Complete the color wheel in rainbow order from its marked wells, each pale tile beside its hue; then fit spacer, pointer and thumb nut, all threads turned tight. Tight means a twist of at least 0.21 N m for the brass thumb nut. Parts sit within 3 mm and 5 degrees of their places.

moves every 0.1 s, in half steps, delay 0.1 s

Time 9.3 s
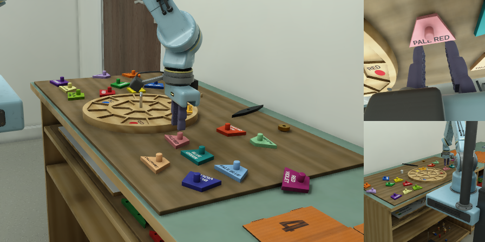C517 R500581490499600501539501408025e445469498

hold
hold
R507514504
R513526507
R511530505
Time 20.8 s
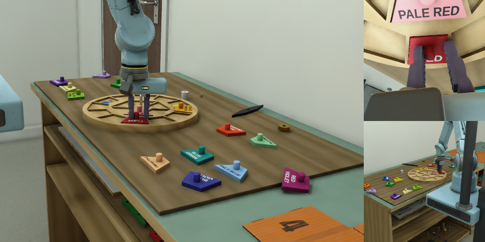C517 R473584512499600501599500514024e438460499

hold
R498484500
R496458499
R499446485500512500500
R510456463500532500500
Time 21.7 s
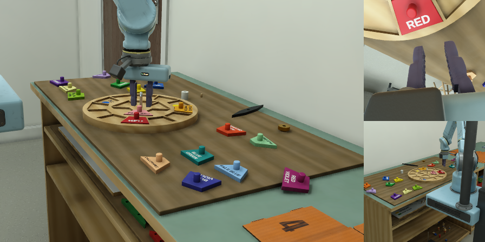C517 R476573501500600501598500481024e430454494

R524500421500568500500
R524500421500568500500
R524500421500568500500
R524500423500568502500
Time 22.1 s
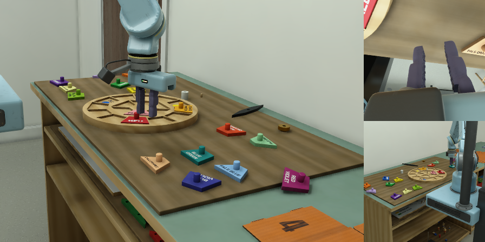C517 R482573481500600501571501430024e432458488

R524500423500568502500
R526502422500568500500
R523512427498562500500
R518526439498552500500
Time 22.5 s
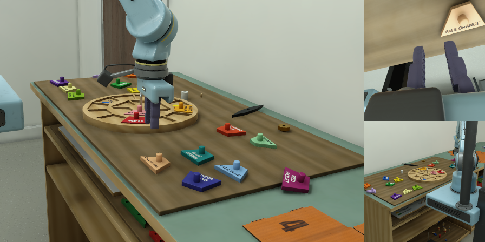C517 R487573467499600501533501406024e435462485

R514534458500536500500
R507532477500518500500
R502524492
hold
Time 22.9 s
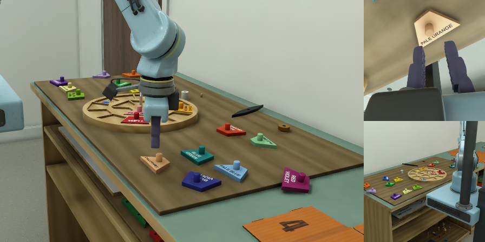C517 R490580457499600501505501400024e440470481

R500502502500500500500
R500500502
hold
R504506501
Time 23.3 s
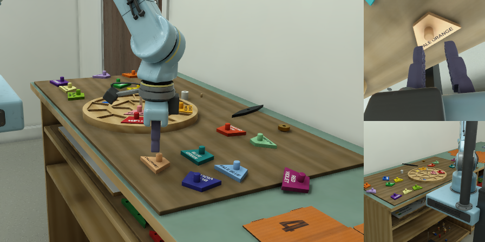C517 R490581457499600501505501400024e440470481

R511518505
R513526505
R508524500
R503520497500500500497
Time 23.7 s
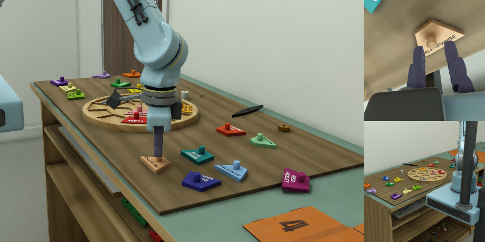C517 R492585458499600501505501400024e443473481

R500512498
R500506500500500500476
hold
R500502500
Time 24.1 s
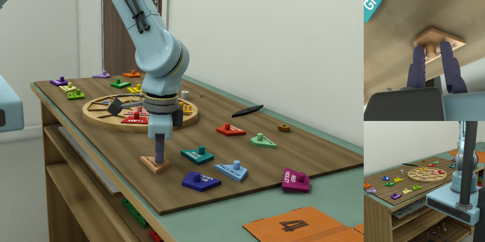C517 R492587457499600501505501400015e444474480

hold
hold
hold
R500490500
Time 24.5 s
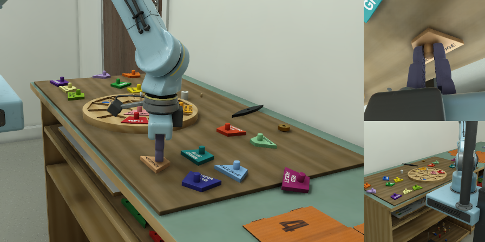C517 R492587457499600501505501400011e444475480

R500470500
R498448508500494500500
R497436522500482500500
R496442544500466500500
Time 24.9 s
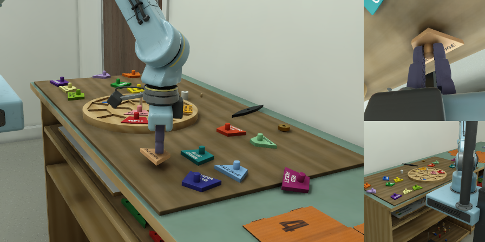C517 R492581458499600501507501400011e441471481

R493460566500448500500
R492480578500436500500
R491494582500432500500
R491500584500432500500
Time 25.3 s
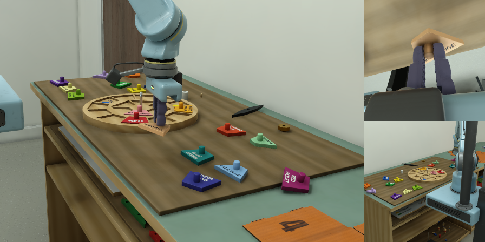C517 R491572473500600501547501412011e436461488

R491500584500432500500
R493500585502432500500
R491500584502434500500
R493500585500432500500
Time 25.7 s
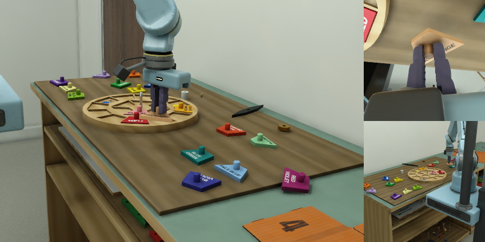C517 R488572491499600501584501446011e435459493

R491500584500432498500
R491500582500434500500
R491500584500432500500
R493502585500432500500
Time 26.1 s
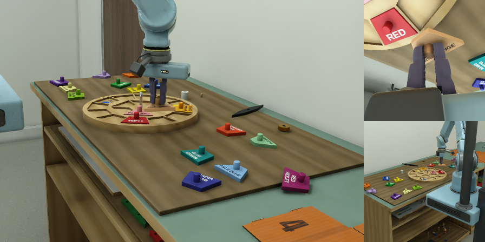C517 R486572509500600500600500495011e435458499

R491502582502434500500
R493504576502438500500
R493510566500446500500
R495518550500460500500
